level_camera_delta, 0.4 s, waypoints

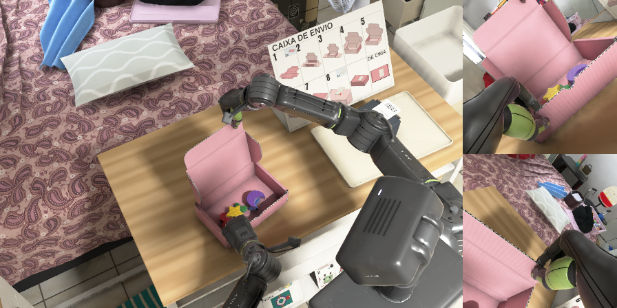R -53 1099 889, 1 100 0, -68 1 73, 0, tips 15 41 124, 17 54 126, 6 44 69, -10 40 61, -21 40 55. L -47 1295 659, -17 92 36, 41 40 -82, 0, tips 16 -36 124, 17 -50 125, 7 -43 68, -10 -40 61, -21 -40 54. Base. Camera 1347, -4 81 58, 100 5 0

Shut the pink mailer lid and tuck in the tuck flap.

R507500491508500506501t502518493i503481492m500500496r500501496l500500497 L500500500500500500501t500483494i503517493m500500496r500499496l500499497 B500500500
